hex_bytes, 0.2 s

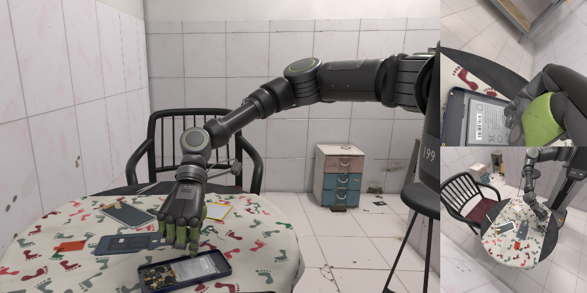R -57 340 517, -2 99 -14, -15 -14 -98, 0, tips 22 45 76, 21 52 110, 6 50 71, -12 46 64, -26 44 58. Camera 383, 0 26 97, 100 1 0

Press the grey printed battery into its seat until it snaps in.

7F77E68B1800800800FFF800800800800800800800800800800800800800800800
